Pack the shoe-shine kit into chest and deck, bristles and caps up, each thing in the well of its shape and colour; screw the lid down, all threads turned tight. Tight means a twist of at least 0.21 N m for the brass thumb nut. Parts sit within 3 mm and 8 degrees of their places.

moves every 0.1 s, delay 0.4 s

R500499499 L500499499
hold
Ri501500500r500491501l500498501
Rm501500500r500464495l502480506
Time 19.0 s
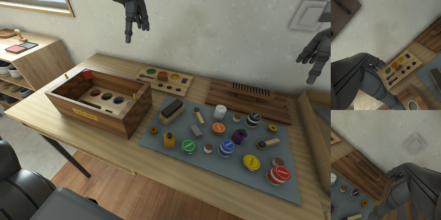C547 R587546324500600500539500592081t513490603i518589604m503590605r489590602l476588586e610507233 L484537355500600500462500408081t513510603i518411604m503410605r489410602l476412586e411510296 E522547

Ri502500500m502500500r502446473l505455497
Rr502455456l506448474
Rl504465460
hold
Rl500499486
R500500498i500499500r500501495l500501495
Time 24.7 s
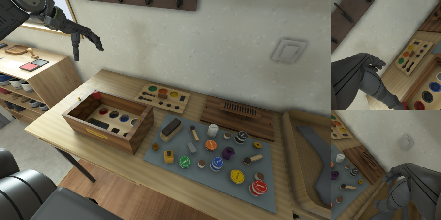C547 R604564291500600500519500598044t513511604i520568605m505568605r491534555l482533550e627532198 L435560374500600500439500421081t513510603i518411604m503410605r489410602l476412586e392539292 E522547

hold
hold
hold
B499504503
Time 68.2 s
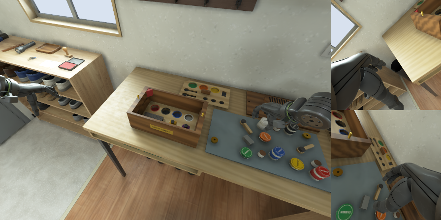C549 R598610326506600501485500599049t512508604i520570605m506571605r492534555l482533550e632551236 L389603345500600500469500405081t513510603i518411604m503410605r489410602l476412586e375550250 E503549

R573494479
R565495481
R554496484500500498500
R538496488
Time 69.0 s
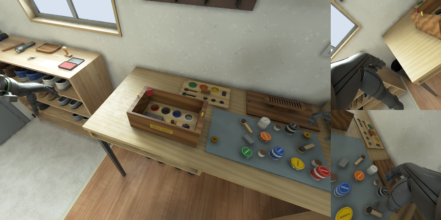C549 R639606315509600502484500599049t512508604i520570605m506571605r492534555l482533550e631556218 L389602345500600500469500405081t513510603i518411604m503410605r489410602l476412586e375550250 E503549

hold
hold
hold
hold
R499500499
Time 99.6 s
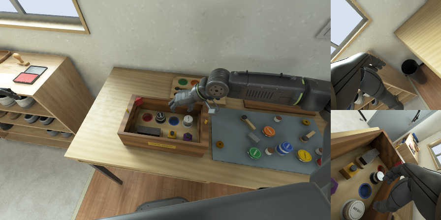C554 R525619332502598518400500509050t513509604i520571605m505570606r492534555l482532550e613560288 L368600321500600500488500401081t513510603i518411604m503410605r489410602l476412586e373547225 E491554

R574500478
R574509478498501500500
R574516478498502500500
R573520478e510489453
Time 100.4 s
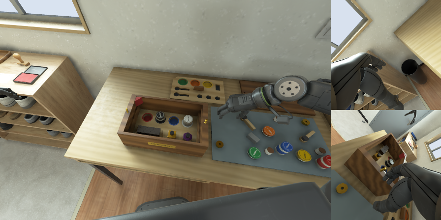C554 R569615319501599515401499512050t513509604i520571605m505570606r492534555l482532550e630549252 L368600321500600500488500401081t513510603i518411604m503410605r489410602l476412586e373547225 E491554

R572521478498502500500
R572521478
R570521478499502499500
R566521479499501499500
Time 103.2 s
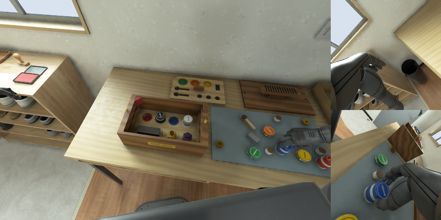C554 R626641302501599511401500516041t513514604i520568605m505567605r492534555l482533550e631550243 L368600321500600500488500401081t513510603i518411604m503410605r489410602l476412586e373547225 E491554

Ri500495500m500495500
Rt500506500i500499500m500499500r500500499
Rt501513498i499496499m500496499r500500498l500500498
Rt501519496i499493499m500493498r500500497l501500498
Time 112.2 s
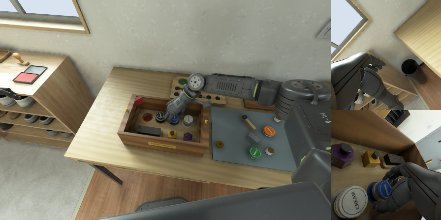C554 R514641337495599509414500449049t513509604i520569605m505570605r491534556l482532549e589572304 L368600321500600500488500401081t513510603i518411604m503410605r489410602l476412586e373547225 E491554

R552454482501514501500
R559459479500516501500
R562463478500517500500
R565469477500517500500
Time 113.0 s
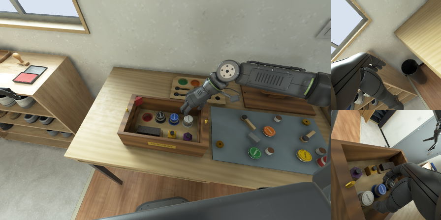C554 R533618331496599511406500466049t513509604i520570605m505570605r491534556l482533550e611558290 L368600321500600500488500401081t513510603i518411604m503410605r489410602l476412586e373547225 E491554

R572509475501519500500
R571512475501519500500
R571513475501519500500e511486439
R570513475501519500500e506488443
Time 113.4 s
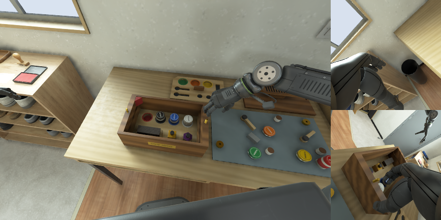C554 R556612323498599513401500487049t513509604i520570605m505570605r491534556l482533550e627552265 L368600321500600500488500401081t513510603i518411604m503410605r489410602l476412586e373547225 E491554

R570513476501519499500e502490448
R570513475500519499500e500491451
R571513476501519499500
R571513475501519499500
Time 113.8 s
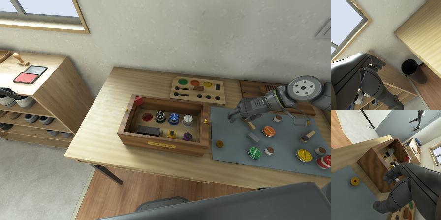C554 R575615317500599514400499505049t513509604i520570605m505570605r491534556l482533550e630549249 L368600321500600500488500401081t513510603i518411604m503410605r489410602l476412586e373547225 E491554

R570514475501519499500
R570514475501519499500
R570513475501519499500
R570513476501519499500
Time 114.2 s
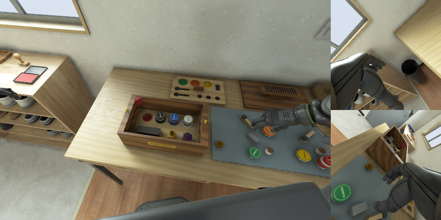C554 R597620310503599515403500525049t513509604i520570605m505570605r491534556l482533550e631546234 L368600321500600500488500401081t513510603i518411604m503410605r489410602l476412586e373547225 E491554

R570513475501519499500
R570513476501520499500
R570514476501520498500
R568514476500519498500
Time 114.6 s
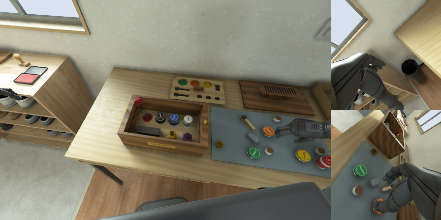C554 R621625301507599515411499546049t513509604i520570605m505570605r491534556l482533550e629547222 L368600322500600500488500401081t513510603i518411604m503410605r489410602l476412586e373547226 E491554

R564514478500517498500
R553514482500514498500
R540513486500511498500
R525510492500507499500
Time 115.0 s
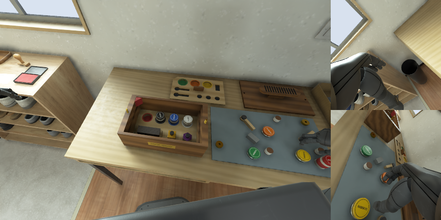C554 R642629294510598514423499564049t513509604i520570605m505570605r491534556l482533550e628550219 L368600322500600500488500401081t513510603i518411604m503410605r489410602l476412586e373547226 E491554

R513505495500504499500
R505502498
hold
hold
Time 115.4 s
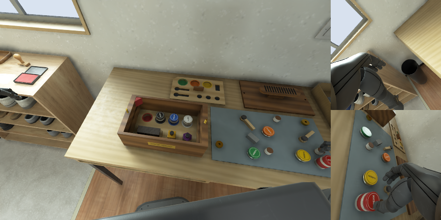C554 R657633289513598513432500574049t513509604i520570605m505570605r491534556l482533550e628553220 L368600322500600500488500401081t513510603i518411604m503410605r489410602l476412586e373547226 E491554

hold
hold
hold
R498500499
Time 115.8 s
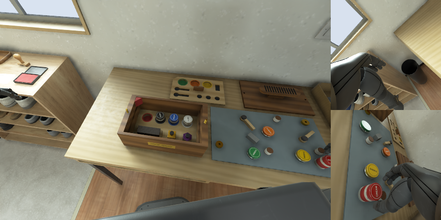C554 R661635288514598512435500576049t513509604i520570605m505570605r491534556l482533550e628555220 L368600321500600500488500401081t513510603i518411604m503410605r489410602l476412586e373547226 E491554

hold
hold
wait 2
R500506500e500506501
R501512500t500503500i500497500m500497500e499513501
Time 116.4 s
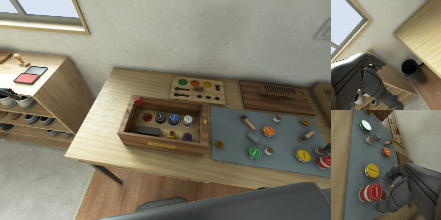C554 R660635288514598512435500576049t513509604i520570605m505570605r491534556l482533550e628555220 L368600321500600500488500401081t513510603i518411604m503410605r489410602l476412586e373547226 E491554

R501519500i500498500m500499500
R501521499t500509500i500495500m500496500r500500498l500500499
R500517499t500501500i500499500m500499500r500500499l500499500e498514502
Rt500507500i500496500m500496500l500500499
Rt500498500i500500501m500499500r500500501l500500501
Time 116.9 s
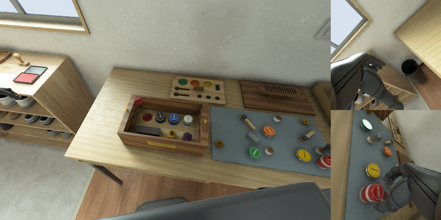C554 R661637288514598512435500576046t513510604i520569605m505569605r491534556l482533550e628557221 L368600321500600500488500401081t513510603i518411604m503410605r489410602l476412586e373547226 E491554

Rt500501500i500498500m500498500
Rt500503500i500495500m500495500
Rl501500500
Ri500498500m500495500
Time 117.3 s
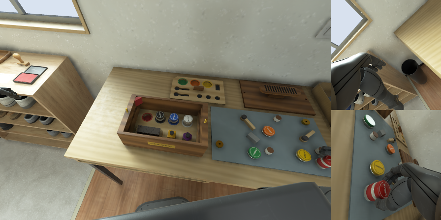C554 R660641288514598512435500576038t513515604i520566605m505566605r491534555l482533550e627560221 L368600321500600500488500401081t513510603i518411604m503410605r489410602l476412586e373547226 E491554

Rt500506499i500498499m500499499r500500499l500500499
Rt501513498i499495499m500496499r500500497l500500498
Rt502519496i499491499m500494498
Ri499491499m500493498l501500498
Rt501518496i499489498m500491498r500500498l501500498
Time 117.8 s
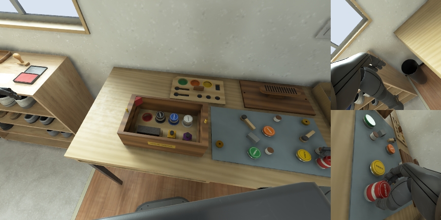C554 R660641288515598512435500576035t512516604i520564605m505563605r491534555l482533550e628560221 L368600321500600500488500401081t513510603i518411604m503410605r489410602l476412586e373547226 E491554

Rr500500498
Rr500500498l500500498
Rt502518496r500500498l500500498
hold
R499498499r500500498l500501498
R496488500500499500500
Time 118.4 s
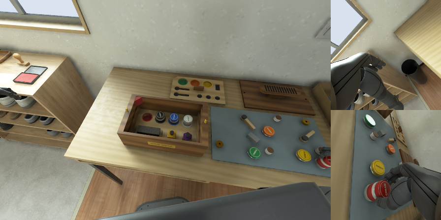C554 R660641288514598512435500576033t512517604i520563605m506562605r492534552l483533547e628560221 L368600321500600500488500401081t513510603i518411604m503410605r489410602l476412586e373547226 E491554

R489476502500497500500
R474467507501493500500r500501498l500501499
R457464512501489500500
R443467516500485500500
R434472519500483500500
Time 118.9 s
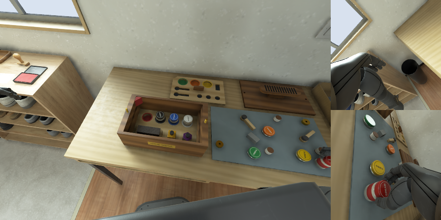C554 R660640288514598512435500576033t513517604i520563605m506562605r492534549l482534544e627559220 L368600321500600500488500401081t513510603i518411604m503410605r489410602l476412586e372547226 E491554

R430476520500481501500
R428479521500480501500r500501499l500500499
R427480521500480501500
R426480521500480501500
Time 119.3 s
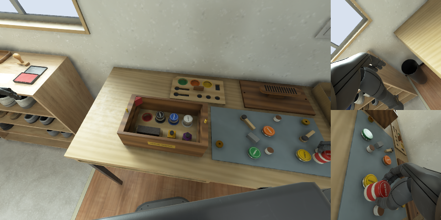C554 R648630292514598514427501568033t513517604i520563605m506562605r492535548l482535544e627552216 L368600322500600500488500401081t513510603i518411604m503410605r489410602l476412586e373547226 E491554

R426480520500480501500
R426480520500480501500
R427480520500480501500
R427480521500481501500
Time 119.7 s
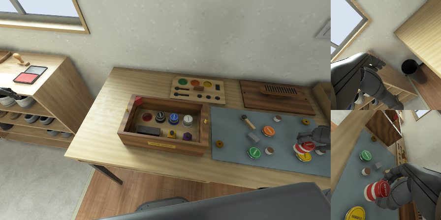C554 R629624298511598516416501554033t513517604i520563605m506562605r492535547l481535543e627549217 L368600321500600500488500401081t513510603i518411604m503410605r489410602l476412586e373547226 E491554

R427480521500481501500
R427479521500481501500
R427479520501480501500
R427479520501480501500
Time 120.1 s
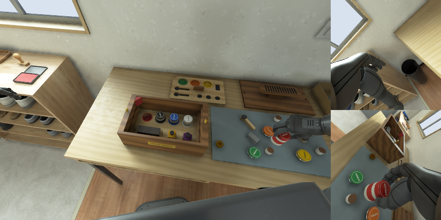C554 R606618305508598517406501535033t513517604i520563605m506562605r492535547l481535543e629546223 L368600321500600500488500401081t513510603i518411604m503410605r489410602l476412586e373547226 E491554

R427480520501480501500
R428480520500481501500
R427481520500481501500
R427483521500481501500
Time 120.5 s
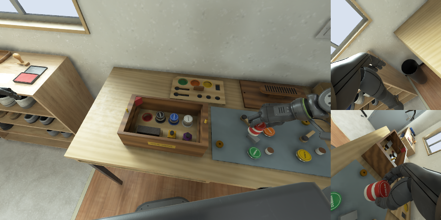C554 R584612312504598518401501515033t513517604i520563605m506562605r492535547l481535543e631547237 L368600321500600500488500401081t513510603i518411604m503410605r489410602l476412586e373547226 E491554

R427488521500480501500
R427495521501480501500e464507576
R427504521501480501500
R427512520501481501500
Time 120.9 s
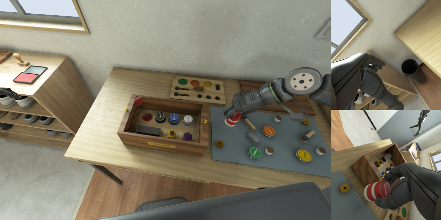C554 R561606318500598519400501495033t513517604i520563605m506562605r492535547l481535543e629550256 L368600321500600500488500401081t513510603i518411604m503410605r489410602l476412586e373547225 E491554

R428517520501481500500
R428521520501481500500
R429522520501481500500e434515554
R429522520501481501500e429515548
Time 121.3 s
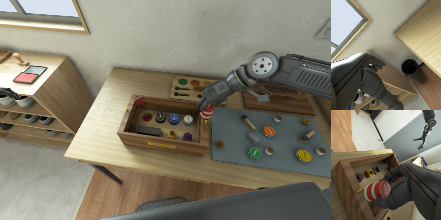C554 R539604325495598518404500474033t513517604i520563605m506562605r492535547l481535543e620553280 L368600321500600500488500401081t513510603i518411604m503410605r489410602l476412586e373547225 E491554

R429522520501481501500e425517541
R430522520501482501500e422518534
R433523520501483501500e420518527
R439526518501484501500
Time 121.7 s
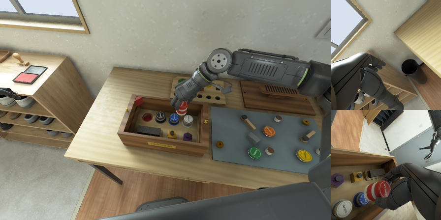C554 R516609332492598516411500454033t513517604i520563605m506562605r492535547l481535543e602557299 L368600321500600500488500401081t513510603i518411604m503410605r489410602l476412586e373547225 E491554

R454535513501488501500
R470543508501492500500
R486546504501496500500
R496541501
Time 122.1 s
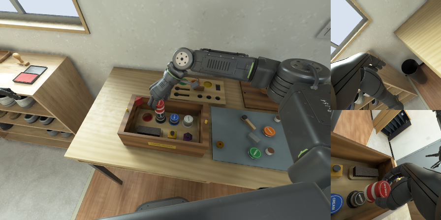C554 R492617339488598514423500436033t513517604i520563605m506562605r492535547l481535543e573564313 L368600321500600500488500401081t513510603i518411604m503410605r489410602l476412586e373547224 E491554

R501528500
hold
R502506500
hold
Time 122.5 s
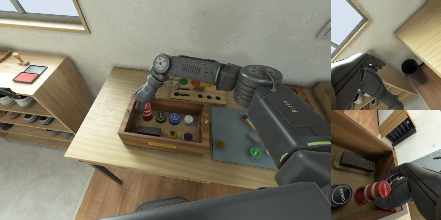C555 R482629342487598512430499429033t513517604i520563605m506562605r492535547l481535543e560571313 L368600321500600500488500401081t513510603i518411604m503410605r489410602l476412586e374547224 E491554

hold
hold
hold
hold
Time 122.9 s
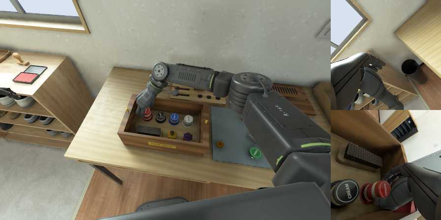C554 R482635342487598513430500429033t513517604i520563605m506562605r492535547l481535543e559573312 L368599321500600500488500401081t513510603i518411604m503410605r489410602l476412586e373547224 E491554

R502499499
R503499499
hold
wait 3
R501500498
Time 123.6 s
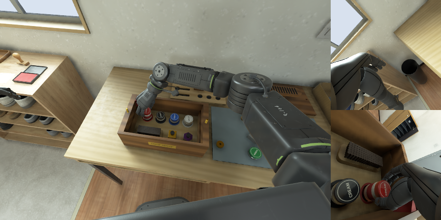C554 R482635343487598513430500429033t513517604i520563605m506562605r492535547l481535543e559573312 L368599321500600500488500401081t513510603i518411604m503410605r489410602l476412586e373547224 E491554

R501502498
R501504498
R501505499
R501506499
R501506499e496501499
R501506499e496501499
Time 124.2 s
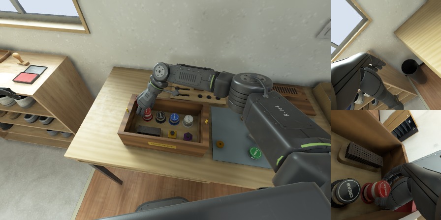C554 R482635342487598513430500429033t513517604i520563605m506562605r492535547l481535543e560574312 L368599321500600500488500401081t513510603i518411604m503410605r489410602l476412586e373547224 E491554

R501506499e496501499
R502506499e496503499
R501506498e496503499
R501505498
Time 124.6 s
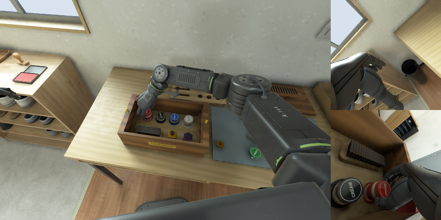C554 R482637342487598513430500429033t513517604i520563605m506562605r492535547l481535543e559574312 L368599321500600500488500401081t513510603i518411604m503410605r489410602l476412586e373547224 E491554

hold
R501501499
hold
hold
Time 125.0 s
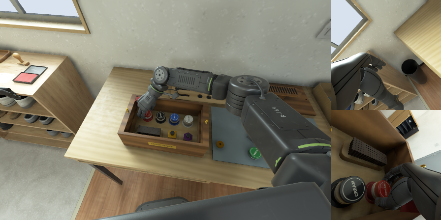C554 R482640342487598513430500429033t513517604i520563605m506562605r492535547l481535543e558575312 L368600321500600500488500401081t513510603i518411604m503410605r489410602l476412586e373547224 E491554

Rt502514497i499493499m499494498r500501500
Rt500505500i500497500m500498500r500501500
Rt500499500i500501500m500501500r500499500
Rt500499500i500501500r500499500
Rt500498500i500502500m500502500
Rt500498500i500502500m500502500
Rt500494500i500506500m500506500r500500501l500500501
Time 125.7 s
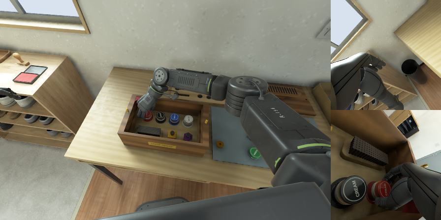C554 R482641342487598513430500429035t513516605i520564606m505563605r492536547l481535543e558575312 L368600321500600500488500401081t513510603i518411604m503410605r489410602l476412586e373547225 E491554

Rr500499503
Ri500503500r500499506l500499503
Rl501498504
Rl501498505
Rr500500502l500500503
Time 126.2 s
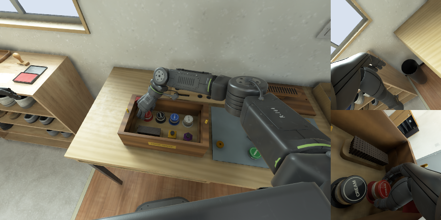C554 R482641342487598513430500429046t513510605i520569606m506568605r492535548l481535543e558575312 L368600321500600500488500401081t513510603i518411604m503410605r489410602l476412586e373547224 E491554

Rr500500502l500500502
Rl500500502
Rr500500502
hold
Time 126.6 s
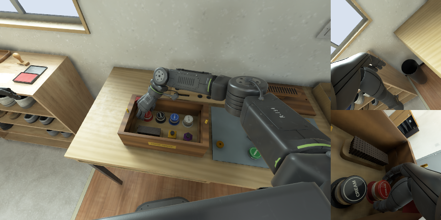C554 R482641342487598513430500429049t513509605i520570606m506570605r492534553l482533548e558575312 L368600321500600500488500401081t513510603i518411604m503410605r489410602l476412586e373547224 E491554

hold
R502486499t500499500i500501500m500501500
R502471499
R502454499
R502446499t500502500i500497500m500497500e511472507
R504447502500503500500t500508500i500492500m500491500
R508455504499507500500t500512500i500488500m500488500
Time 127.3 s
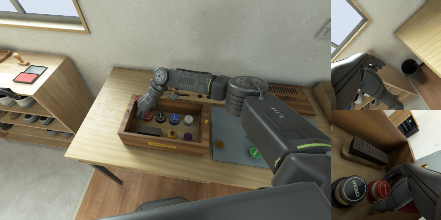C554 R482639342487598513430500429049t513508605i520570606m506570605r492534555l482533550e559574312 L368600321500600500488500401081t513510603i518411604m503410605r489410602l476412586e373547224 E491554

R514468508499514500500t500511500i500489500m500490500
R519480511498519499500t500504499i499497499m500498499
R523489514498523499500i500497500m500498500
R524494515498525499500t500501500i500498500
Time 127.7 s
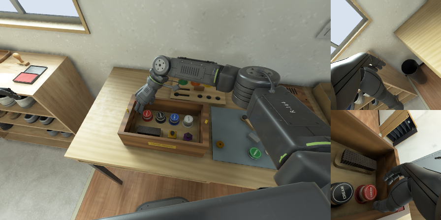C554 R483624343487598514429500430041t513512605i520566606m506565605r492534555l482533550e563566314 L368600321500600500488500401081t513510603i518411604m503410605r489410602l476412586e373547225 E491554

R525497516499526499500t500508499i500494499m500495499r500500499l501500499e525491496
R525498516499526499500t500501500i500499500m500498500r499500500l501500500
R526499517498526500500t500502500i500499500m500498500
R526499517498526500500t500498501i500502501m500501501r500500501
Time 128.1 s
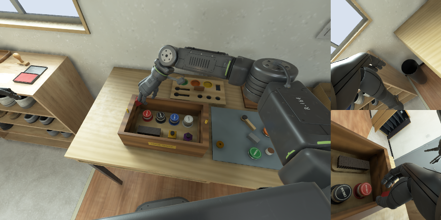C554 R487618346490598514418500442028t513519604i520559605m506560605r492534555l482533550e569563314 L368600321500600500488500401081t513510603i518411604m503410605r489410602l476412586e373547225 E491554

R526499517498526500500i500501500
R526500517498527500500
R526502516498527500500
R525503516498527500500e515491495
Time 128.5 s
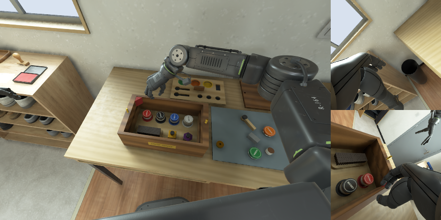C554 R495617352496599514405500470022t513522604i520556605m506556605r491534555l482533550e579560312 L368600321500600500488500401081t513510603i518411604m503410605r489410602l476412586e373547224 E491554

R525505517499526500500
R525507517499526500500
R526509517498526500500
R526509517498526501500
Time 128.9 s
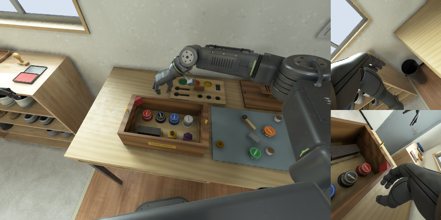C554 R503617357500599513400500499023t513521605i520557605m506557605r492534556l483533550e585558310 L368600321500600500488500401081t513510603i518411604m503410605r489410602l476412586e373547224 E491554

R526510517499526501500
R526511517499527501500
R526511517499527501500
R526510517499527501500e504497498
